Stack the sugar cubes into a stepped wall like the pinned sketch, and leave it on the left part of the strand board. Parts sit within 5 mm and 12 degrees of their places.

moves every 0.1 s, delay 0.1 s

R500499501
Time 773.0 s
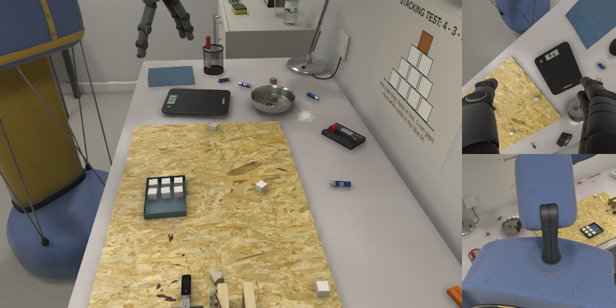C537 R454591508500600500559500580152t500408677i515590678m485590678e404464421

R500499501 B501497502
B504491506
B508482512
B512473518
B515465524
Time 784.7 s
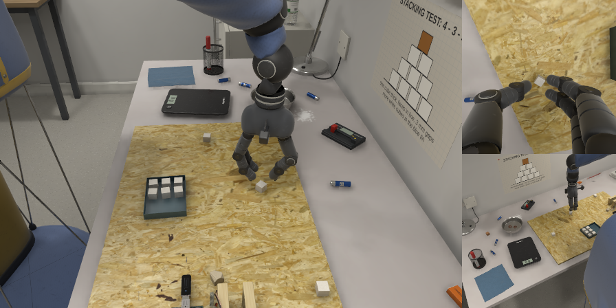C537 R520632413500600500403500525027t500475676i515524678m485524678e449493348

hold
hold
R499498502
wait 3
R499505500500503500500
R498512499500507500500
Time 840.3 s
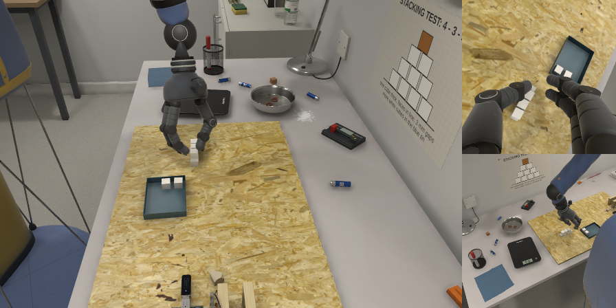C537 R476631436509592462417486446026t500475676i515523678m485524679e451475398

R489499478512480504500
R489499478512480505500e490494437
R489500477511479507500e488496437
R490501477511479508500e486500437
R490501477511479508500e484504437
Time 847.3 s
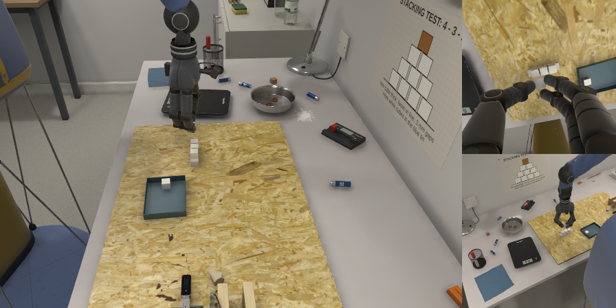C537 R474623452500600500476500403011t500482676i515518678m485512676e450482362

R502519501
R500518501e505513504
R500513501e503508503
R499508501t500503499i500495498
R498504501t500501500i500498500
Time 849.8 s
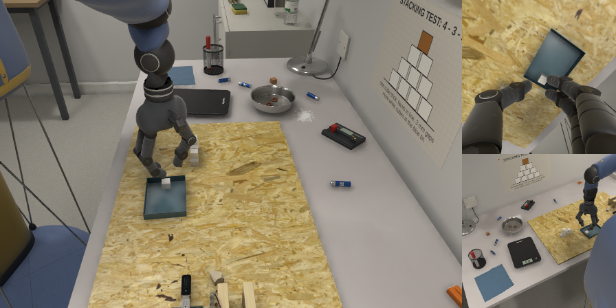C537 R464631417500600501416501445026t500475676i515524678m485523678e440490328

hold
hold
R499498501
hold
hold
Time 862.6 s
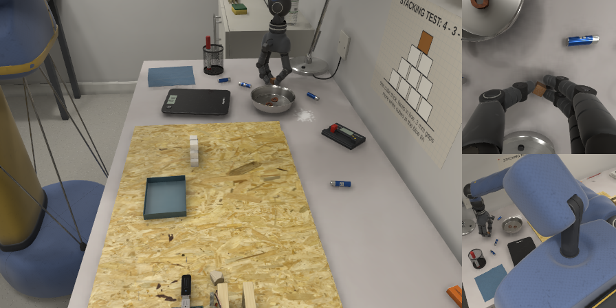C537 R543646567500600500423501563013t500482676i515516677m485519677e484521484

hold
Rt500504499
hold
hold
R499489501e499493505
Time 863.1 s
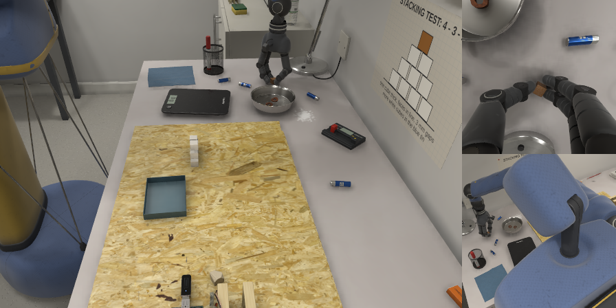C537 R543646567500600500422500563012t500482676i515515677m485518678e484521483

R498478500500499500500
R496464495500495500500i500499500m500494498
R492457487500491500500
R487458477500489500500
R481466466500488501500
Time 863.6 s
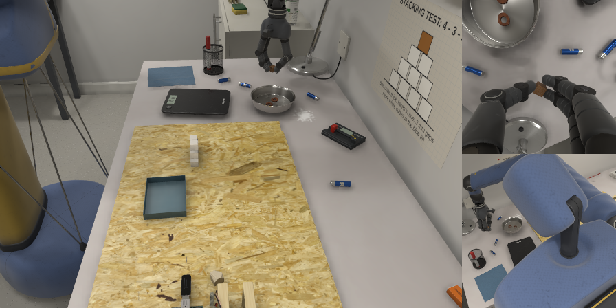C537 R540630563501600500417501556011t500483676i515514677m485519678e483510478

R477475459500488501500
R476482456500488501500e494480453
R475488455499487501500
R474491455499487501500
R473494454500488501500
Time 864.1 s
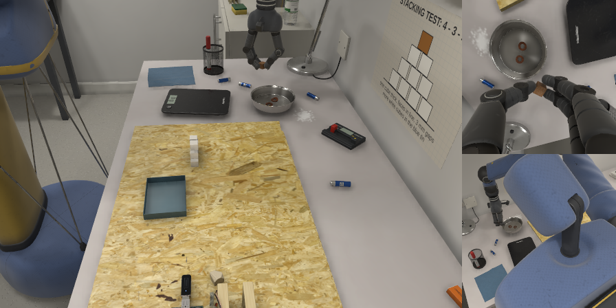C537 R528620540501600500406501534011t500483676i515514676m485519678e480497452

R474494453500488501500
R473497453499487501500e486492454
R473498453499487501500e485493457
R474498454500488501500e483496455
R474499455500488501500
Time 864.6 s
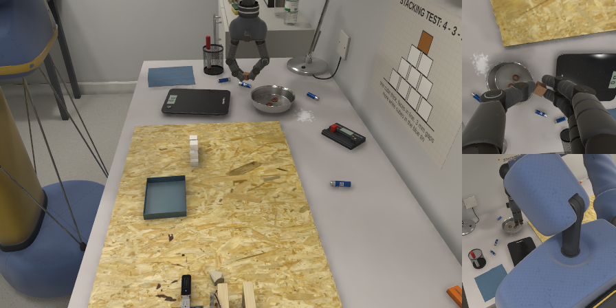C537 R513618514501600500401501511011t500483676i515514676m485519678e472492425

R473498454499488501500
R474499454499488501500
R474498454500487501500e475500456
R473498454500487501500e473500457
R473498454499488500500e472502457
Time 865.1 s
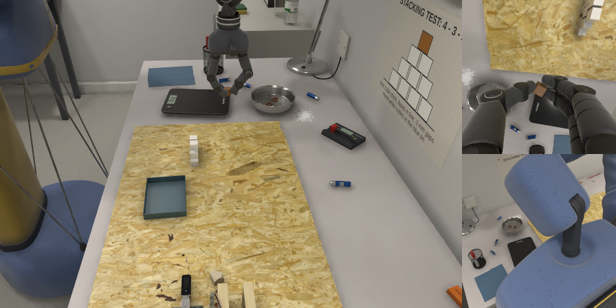C537 R499619488501600501401501487011t500483676i515514676m485519678e459491400

R473499454499488500500e470505457
R474499455500488501500m500493497e467507457
R474499454499488501500e465509457
R475497456499488500500e464510460
R476498460499489501500e465511463
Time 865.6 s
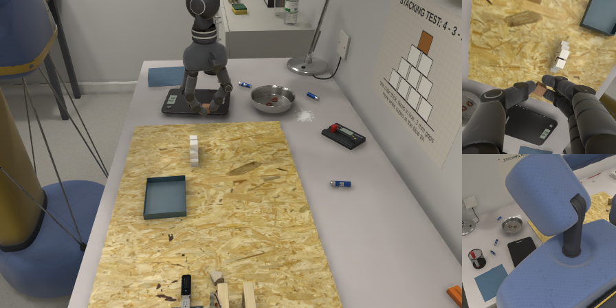C537 R484619463501600500407501465011t500483676i515514676m485518678e440493375

R482498470499492501500e472511471
R488499480499494500500e481507482
R494499491
R497499498
hold
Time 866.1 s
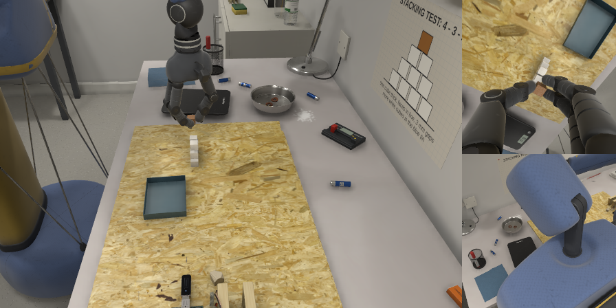C537 R477619450501600500411501454011t500483676i515514676m485518678e427497362

hold
hold
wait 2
R500498500
hold
hold
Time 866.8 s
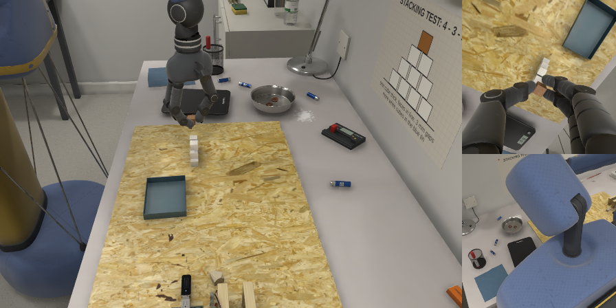C537 R477619450501600500411500454011t500483676i515514676m485518678e427497362

hold
R502507496
R505516491500499501500
R503519493
R501518498
R498513501500500499500
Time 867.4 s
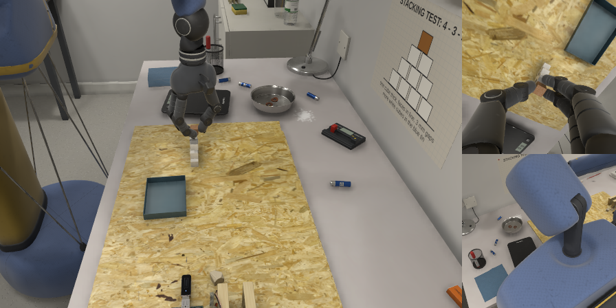C537 R479626447499600500412499453011t500483676i515514676m485518678e427500362

R498507501t500503499m500495498
Rt500501500m500498500e498509497
R499501501t500499500i500501500m500501500
Rt500498500i500503500m500502500
Rt500497500i500504500m500503500
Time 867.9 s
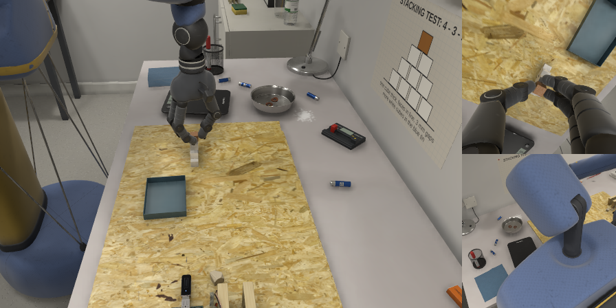C537 R479629447500600500412500453013t500481676i515515677m485520678e428503362

Rt500496500i500505500m500504500
Rt500496500i500504501m500503500
Rt500496500i500504501
R499497500i500504501
R499490500
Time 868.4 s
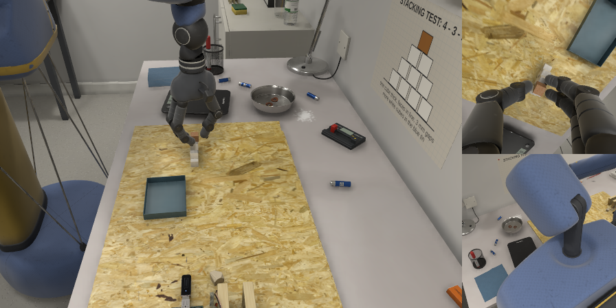C537 R479629447500600500412500453024t500476676i515521677m485524678e428503362

R499481501
R498470501
R496463501t500495500i500505500m500504500e491487497
R492457502t500487500i500514500m500513500
R485457504t500484500i500517500m500516500
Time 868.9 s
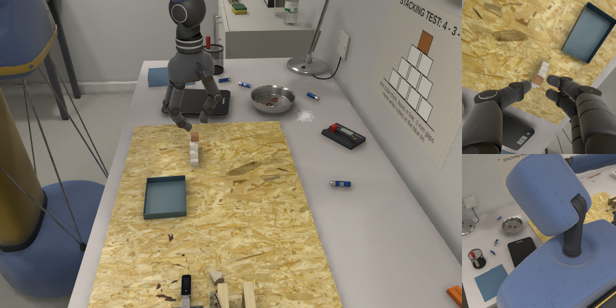C537 R478618447500600500412501453028t500474676i515524678m485524678e424499360

R476466505
R472476505
R474486505e491497495
R480494505
R489499503
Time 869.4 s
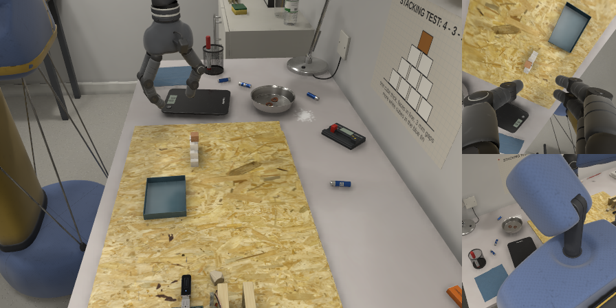C537 R466602450501600500412501453060t500458676i515541678m485540678e418495356

hold
hold
hold
hold
hold
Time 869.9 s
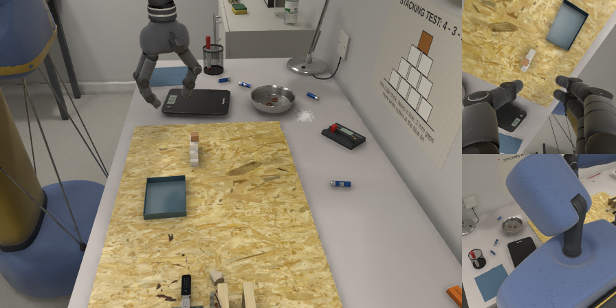C537 R464602450500600500412500453060t500458676i515541678m485540678e417495356

R499498501
hold
hold
hold
hold
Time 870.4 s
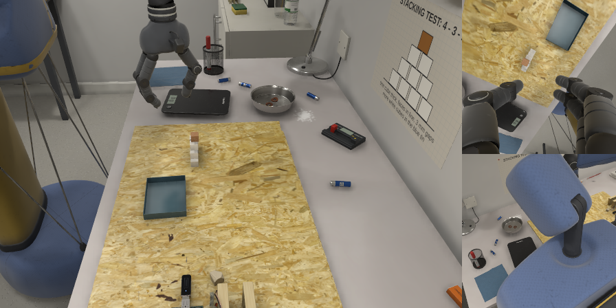C537 R464602450500600500412500453060t500458676i515541678m485540678e417495356

done
